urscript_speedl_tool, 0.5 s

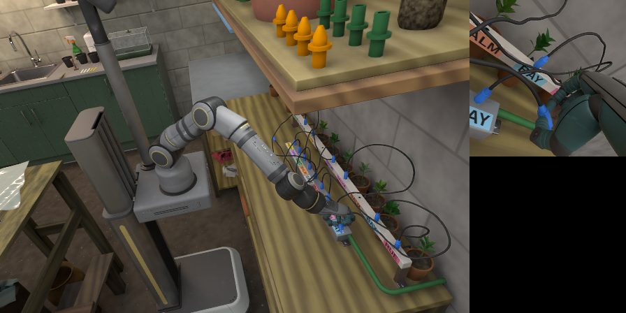R 225 709 547, 22 97 -8, 95 -24 -22, 3, tips 16 28 91, 15 49 92, 6 37 53. Base. Camera 814, -8 60 80, 99 13 0

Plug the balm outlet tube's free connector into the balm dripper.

speedl(in_tool([0.065, 0.022, -0.076, -0.13, 0.52, 0.46]), a=5)
rq_move(255)
set_thumb([0.000, 0.000, 0.000])
set_index([0.000, 0.000, 0.000])
set_middle([0.000, 0.000, 0.000])
set_base([0.000, 0.000, 0.000])
